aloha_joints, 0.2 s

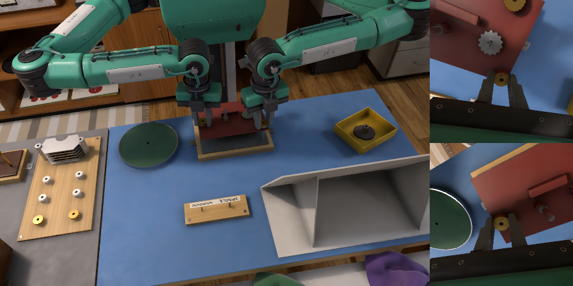R joints 88 32 -87 119 89 -92 100, 466 -80 98, 0 0 -100, 23 97 0, 24. L joints 93 32 -92 113 91 -88 -86, 503 82 99, 0 1 -100, -22 98 0, 22. Torso joints 587. Base. Camera 1145 -76 784, -65 2 -76, 11 99 -7
[1.615, 0.554, -1.613, 1.971, 1.590, -1.543, -1.504, 0.20, 1.534, 0.564, -1.526, 2.074, 1.555, -1.611, 1.737, 0.22, 0.587, 0.000, 0.000, 0.000]

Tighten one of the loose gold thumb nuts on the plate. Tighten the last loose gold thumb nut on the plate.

[1.604, 0.552, -1.606, 1.970, 1.586, -1.549, -2.024, 0.00, 1.523, 0.562, -1.519, 2.077, 1.546, -1.620, 2.243, 0.00, 0.589, 0.000, 0.000, 0.000]
